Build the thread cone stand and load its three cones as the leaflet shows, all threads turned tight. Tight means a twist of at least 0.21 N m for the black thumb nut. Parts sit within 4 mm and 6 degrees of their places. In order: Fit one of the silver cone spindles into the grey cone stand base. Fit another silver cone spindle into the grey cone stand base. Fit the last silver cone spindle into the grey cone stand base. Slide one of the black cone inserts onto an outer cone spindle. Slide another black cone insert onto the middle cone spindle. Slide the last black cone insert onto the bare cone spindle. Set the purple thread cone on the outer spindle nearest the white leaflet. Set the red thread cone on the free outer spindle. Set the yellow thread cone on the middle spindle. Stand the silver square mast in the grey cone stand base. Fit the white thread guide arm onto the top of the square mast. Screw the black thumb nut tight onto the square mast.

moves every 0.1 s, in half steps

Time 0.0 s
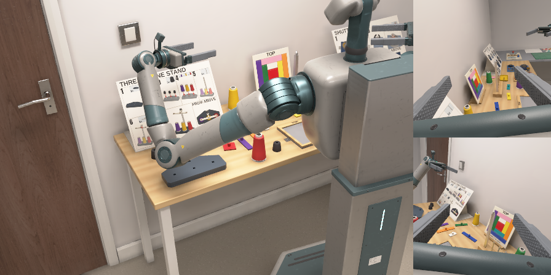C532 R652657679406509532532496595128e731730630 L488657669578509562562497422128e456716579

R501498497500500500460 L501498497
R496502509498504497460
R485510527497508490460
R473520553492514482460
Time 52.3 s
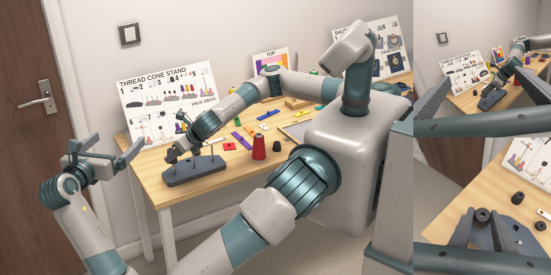C532 R452733594445573540559500580033e551675624 L431657511532509594595497468128e453716418

R503580498
R504566500
R504552500
R503532501
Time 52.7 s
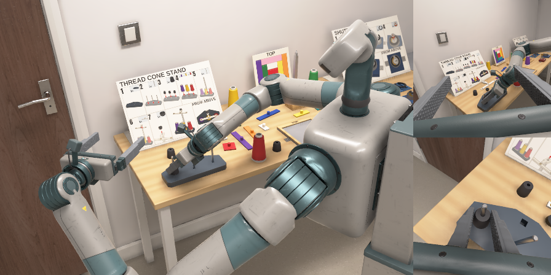C532 R452744594445573540559501581033e552683623 L431657511532509594595497468128e453716418

hold
hold
hold
hold
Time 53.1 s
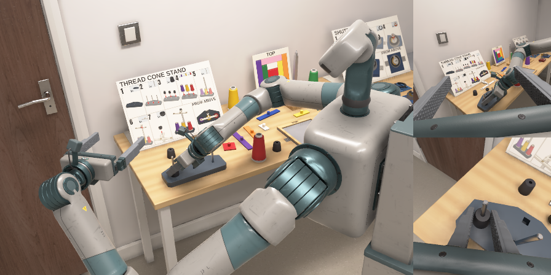C532 R452746594445573540559500581033e552684622 L431657511532509594595497468128e453716418

R502502499499500498519
hold
hold
R503496501
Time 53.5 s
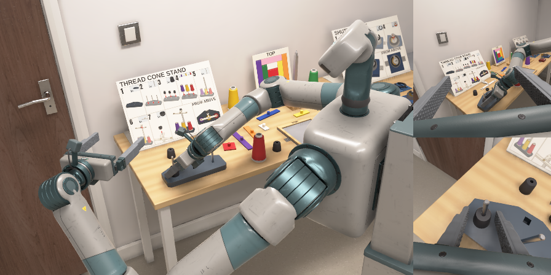C532 R452747593445574540559500581052e552684622 L430657511532509594595497468128e453716419

R506492499
R517478490
R530458480e503476510
R541432472e503462512
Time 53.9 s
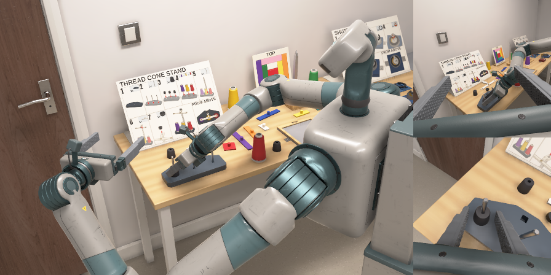C532 R454743592445574540559500581052e552683623 L431657511532509594595497468128e453716418

R547408469500498500500e501446513
R537388476500496500500e503432517
R522374490500492500508
R509378516500488500500
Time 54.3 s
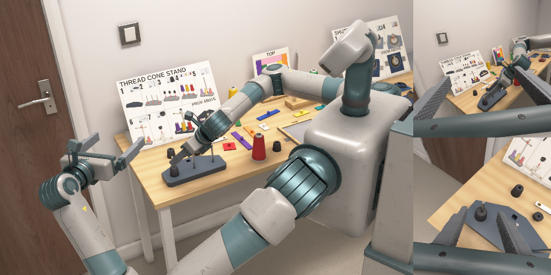C532 R459730588444573539558500582060e553674625 L431657511532509594595497468128e453716418

R501394541499484498500
R494422577499478498500
R490450607499472498500
R488488627499470498500
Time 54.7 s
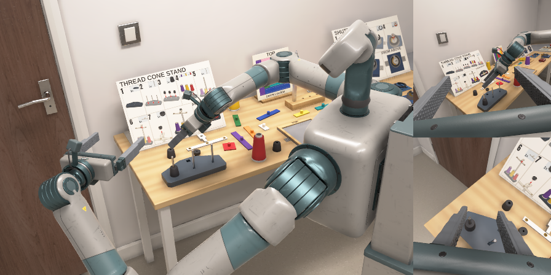C532 R458716600441574531547500588060e561665632 L431657511532509594595497468128e453716419

R487522634500468500500e591506547
R488556627500470500500
R490584614500472500500
R493604596500476500500
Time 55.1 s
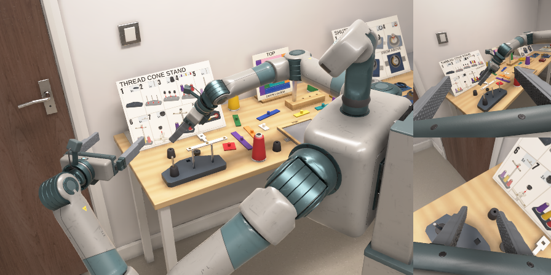C532 R455724619438575522533500595060e574667638 L431657511532509594595497468128e453716418

R494612582500478500500
R497604564499484503500e524552502
R499586547499488503500
R503556529501492502500
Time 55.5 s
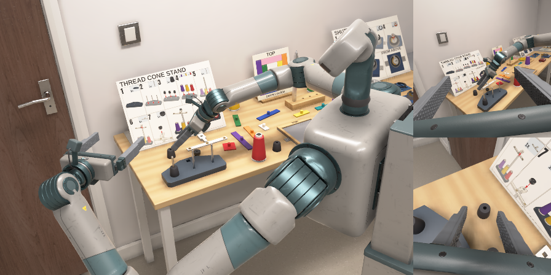C532 R455740629436575516524501597060e579674639 L431657511532509594595497468128e453716418

hold
hold
R503502501500500500500
hold
hold
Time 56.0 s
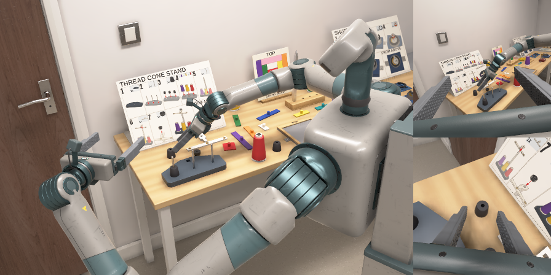C532 R455742630435575515523500597060e580676639 L431657511532509594595497468128e453716418

R491512501
R480524505
R466540508
R458548511
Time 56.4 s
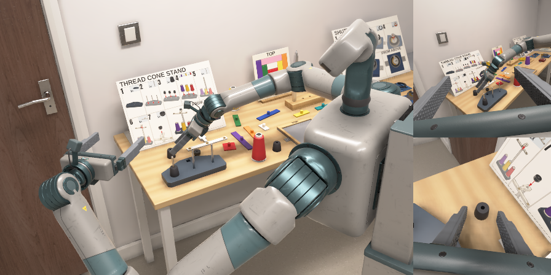C532 R451746630436575515523500597060e577678638 L431657511532509594595497468128e453716418

R461546509
R467538507
R480524505501502502500
R490512503
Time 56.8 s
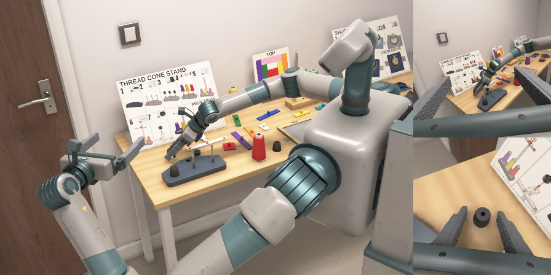C532 R446752632436575515523500597060e572682635 L431657511532509594595497468128e453716418

hold
R503500501500500500460
R503498501500500500460
R503498501500500500460
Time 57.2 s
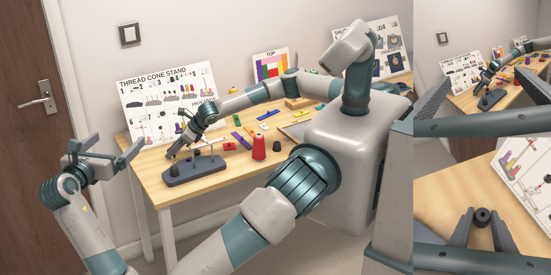C532 R446752632435575515523500597034e571682634 L431657511532509594595497468128e453716418

R503498501500500500490
R503498501500500500490
R503498501500500500490
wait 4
R502476499
R505452497e500472507
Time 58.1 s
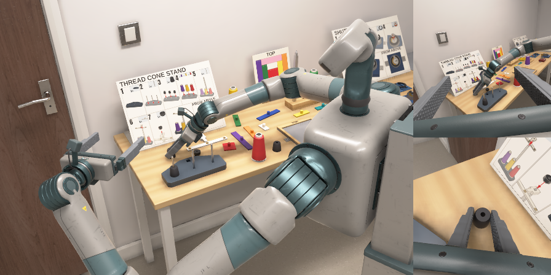C532 R446751632436575515523500597034e571682634 L431657511532509594595497468128e453716418

R515430494500502500500e512462514
R532420488500506500500e520458519
R555414480500510500500e537454525
R575408473500516500500
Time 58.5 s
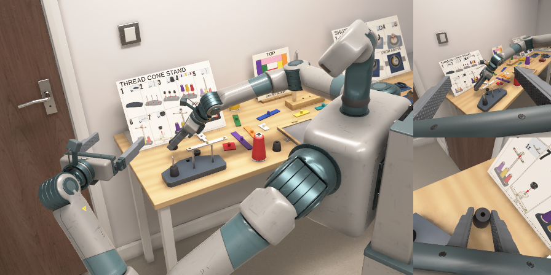C532 R450740630436575518527500596034e575676637 L431657511533509594595497468128e453716418

R588406465500518500500
R595406457500522500500
R596416442500524500500
R593428426499526498500e517470509
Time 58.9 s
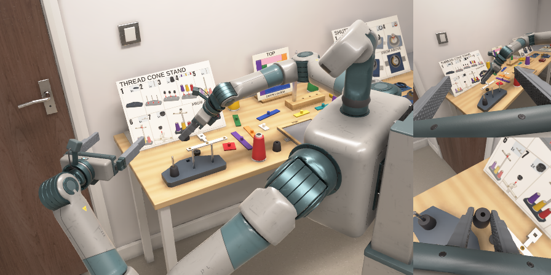C532 R462727624438574524536500593034e583670641 L431656511532509594595497468128e453716418

R588450408499528498500e490480499
R578468395499528498500e466490489
R566488386500528500500e441504478
R554502386500526500500e425514469
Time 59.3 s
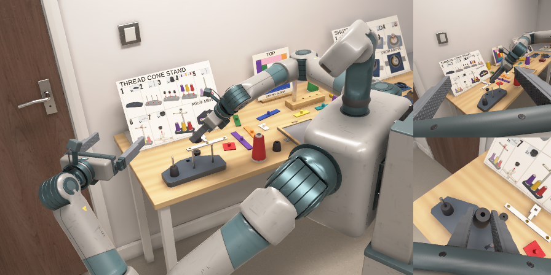C532 R476721607442575533550500586034e580668641 L431656511532509594595497468128e453716418

R542510400500524500500
R530512420500518500500
R521508449
R512504472500506500500
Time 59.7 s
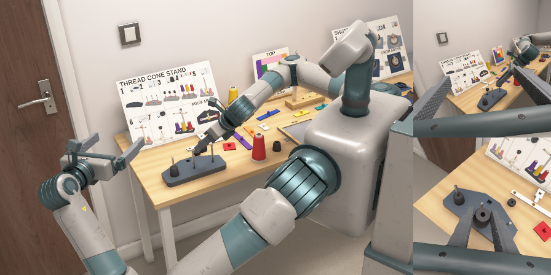C532 R480723596446575538558500581034e570671636 L430657511532509594595497468128e453716419

hold
hold
hold
hold
R491500508
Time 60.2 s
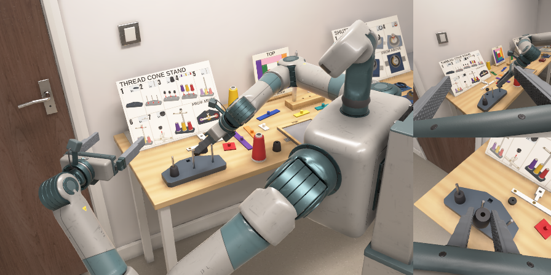C532 R480723595446575539559500581034e569671635 L431657511532509594595497468128e453716418

R478500517
R463502528
R455502535500500500500
R457502534
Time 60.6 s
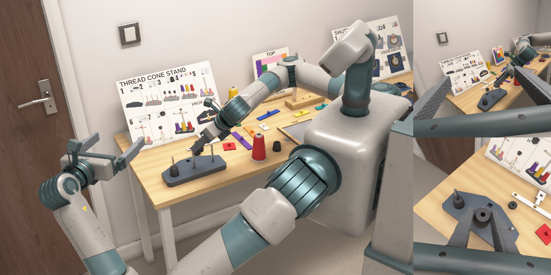C532 R476724598446575539559500581034e568671635 L431657511532509594595497468128e453716418

R462502531e494496497
R475504521
R488508511
R496512505
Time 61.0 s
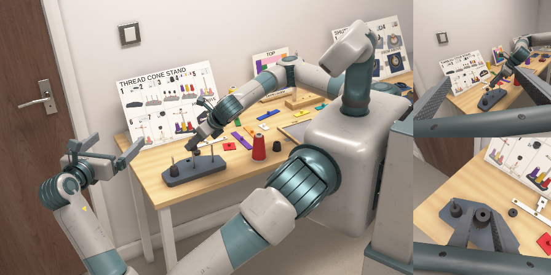C532 R470724602446575539559500581034e568671635 L431657511532509594595497468128e453716418

R500516500
R502524499
R502538499
R504558500
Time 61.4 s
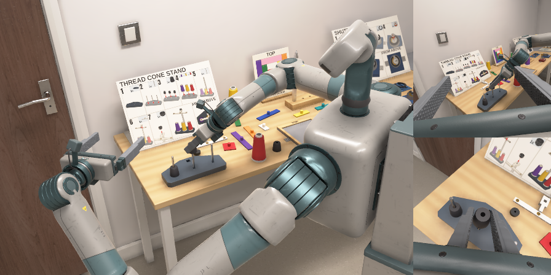C532 R470728602446575539559500581034e568673634 L431657511532509594595497468128e453716418

R504576500
R504584500e505550493
R503580498e501546490
R503566498
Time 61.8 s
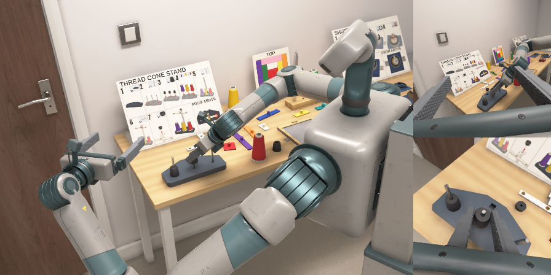C532 R470740602446575539559500581034e568680633 L431657511532509594595497468128e453716418

R503552498
R503532501
hold
hold
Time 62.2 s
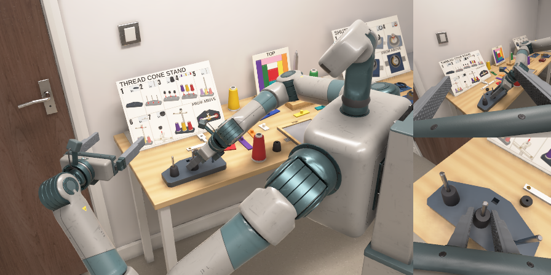C532 R470746602446575539559500581034e568684633 L431657511532509594595497468128e453716418

hold
hold
R503502498499500498518
hold
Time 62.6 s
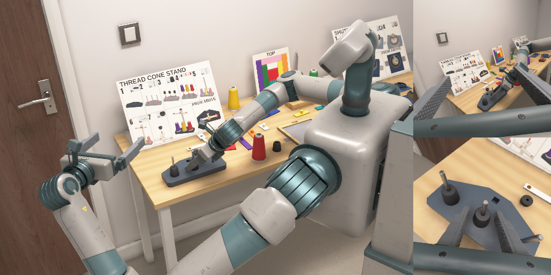C532 R470747602446575539559500581052e568685633 L431657511532509594595497468128e453716418

R502500499500500500500
hold
R504494500
R516480491
R528460481
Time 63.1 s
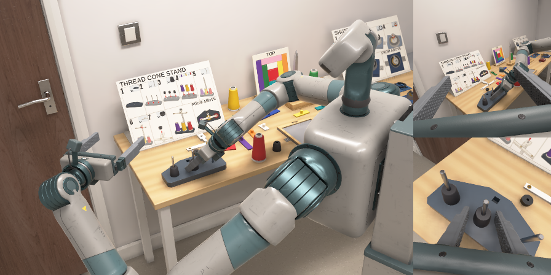C532 R471747601446575539559500581052e568684633 L431657511532509594595497468128e453716418

R541432472
R545412470e499452510
R537392476e498438513
R525382488e499428514
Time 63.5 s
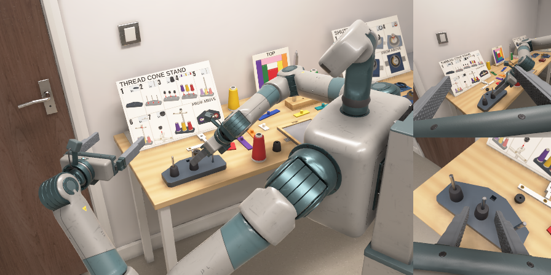C532 R476735597446575539559500581052e569679634 L431656511532509594595497468128e453716418

R526386506499498498500e516428521
R536398523499494498508e542432529
R562420547499488498500e586444541
R585440564499482498500e632454553
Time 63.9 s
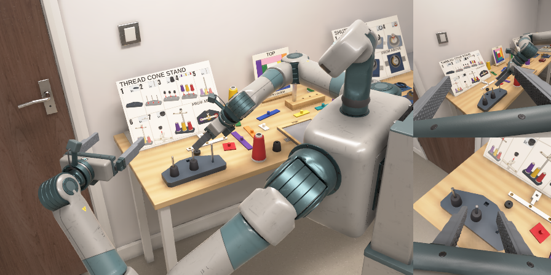C532 R481719599446575537556500583060e574668638 L430657511532509594595497468128e453716418

R604462581499480498500e667470554
R613478588499478498500e688480546
R619488586498476497500e703484536
R621494583498476497500e703486520
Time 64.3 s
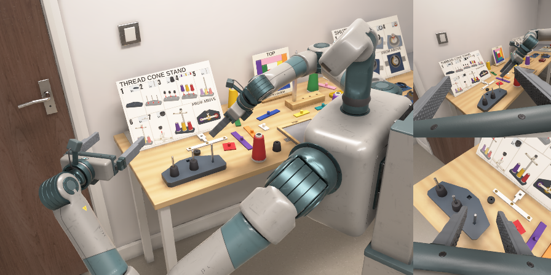C532 R497715612443576531547500588060e601664646 L431656511532509594595497468128e453716418

R628496574498476497500e705486504
R631498568498476497500e706488490
R638500559498476497500e707486475
R642500550499476498500e705490459
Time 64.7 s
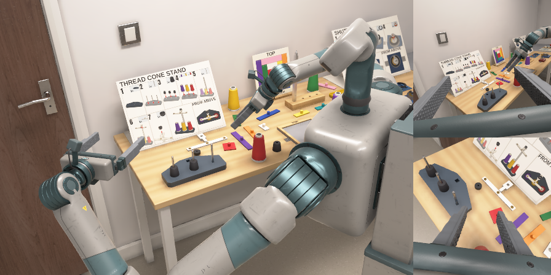C532 R517715623441577522535500594060e633662646 L431656511532509594595497468128e453716418

R646500541499476498500e697488445
R648502533498476497500
R647510526498476497500
R644524521498478497500
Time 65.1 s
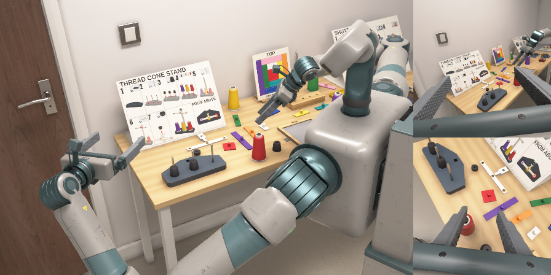C532 R536715629440578515524500597060e663660636 L431656511532509594595497468128e453716419

R630550518499480498500
R614576513499482498500
R587602510499486498500
R559614506501490497500
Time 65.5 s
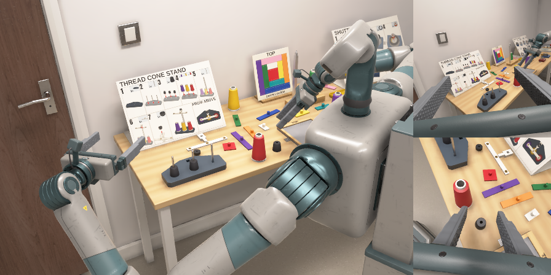C532 R557725632439579507513501599060e682660624 L431656511532509594595497468128e453716419

R534610503
R518590499
R508558498
R503530498500500500500
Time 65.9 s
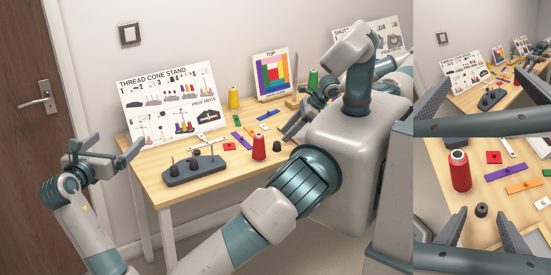C532 R561740632439579506510500599060e683661624 L431657511532510594595497468128e453716419

hold
hold
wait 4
R499498498
hold
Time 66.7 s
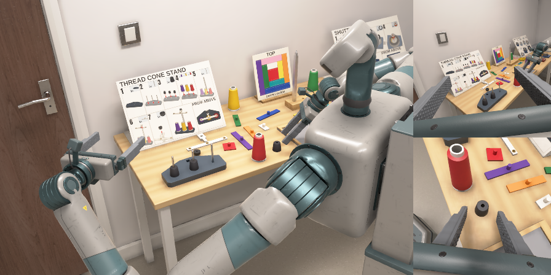C532 R561742632439579506510500599060e683661624 L431656511532510594595497468128e453716419

hold
hold
R491510501
R480524502
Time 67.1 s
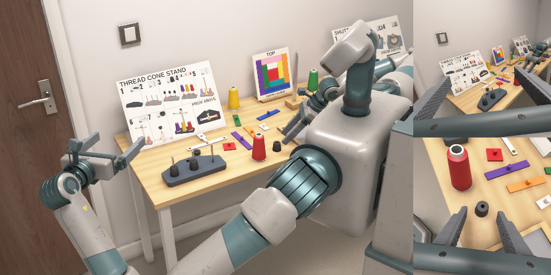C532 R561742632439579506510500599060e682661624 L431656511532510594595497468128e453716419

R467542503
R459550505
R460550502
R469542502
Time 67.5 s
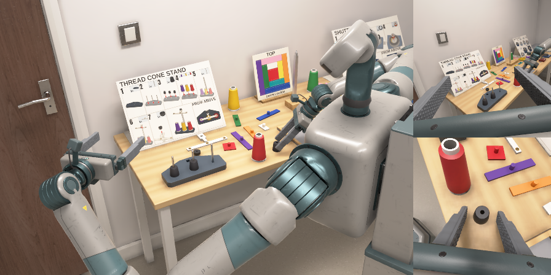C532 R555749633440579506510500599060e675664629 L431657511532510594595497468128e453716419

R479526500
hold
R497504499
R499500498501500502460
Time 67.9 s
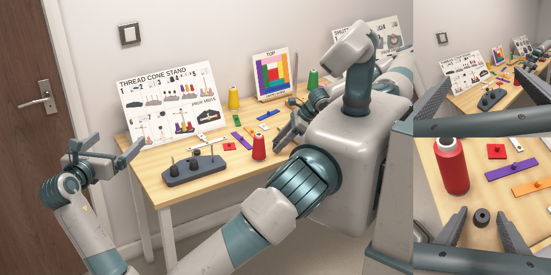C532 R553752633440579506510500599060e672666631 L431656511532510594595497468128e453716419

R502498499501500502460
R502498499500500500460
R502498499500500500490
R502498499500500500490
R500498500500500500490
hold
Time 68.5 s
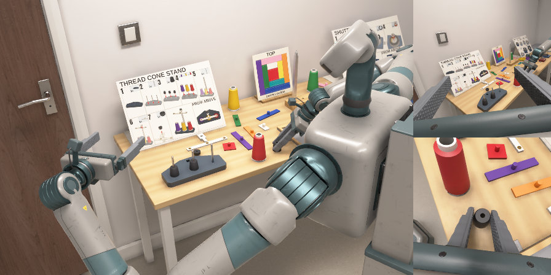C532 R553752633439579506510500599034e672666631 L431656511532510594595497468128e453716419

hold
hold
R501498497
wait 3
R502476499
R500450500
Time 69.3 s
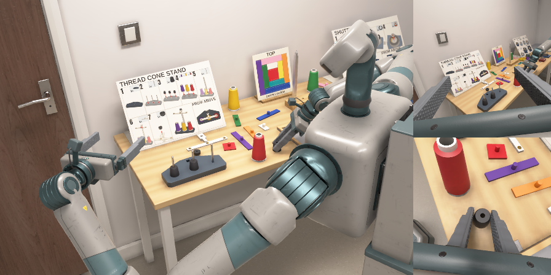C532 R553752633439579506510500599034e672666631 L431656511532510594595497468128e453716419

R490420506
R476400511
R460386518500502500500e480482514
R447382521e465480523
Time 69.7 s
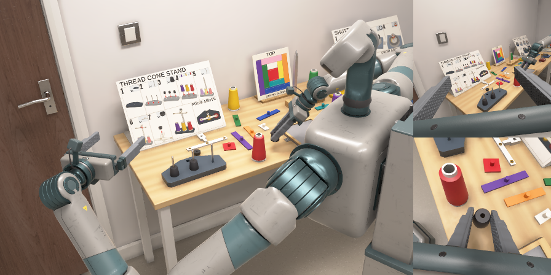C532 R550739635439579506511500599034e673663631 L431656511532509594595497468128e453716419

R433390511500504500500e443482533
R420402497501504502500e426482540
R405426471501506502500e402490547
R395446450503508501500e380496553
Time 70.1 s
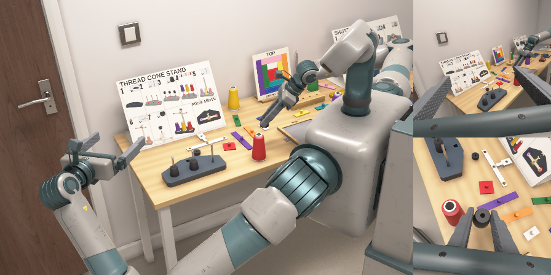C532 R538723636440579507513500599034e664661636 L431657511532510594595497468128e453716419

R388470430502508499500e361500555
R387486420501510502500e348506548
R387498412501508502500e342508542
R392508408501508502500
